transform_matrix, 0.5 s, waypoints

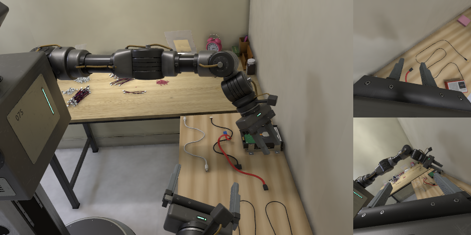R 597 -260 362, 17 98 -7, 93 -18 -31, 110. L 800 8 188, 46 -44 -78, -75 -66 -7, 42. Camera 596 -648 829, -8 79 -61, 99 3 -10
right matrix: 0.318 0.933 0.171 0.597 0.009 -0.183 0.983 -0.260 0.948 -0.311 -0.066 0.362; gripper: 0.110
left matrix: 0.484 -0.747 0.455 0.800 -0.610 -0.661 -0.437 0.008 0.627 -0.067 -0.776 0.188; gripper: 0.042

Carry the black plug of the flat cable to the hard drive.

right matrix: 0.321 0.932 0.169 0.596 0.012 -0.182 0.983 -0.258 0.947 -0.314 -0.070 0.284
left matrix: 0.506 -0.763 0.402 0.803 -0.644 -0.645 -0.412 0.002 0.574 -0.050 -0.818 0.098
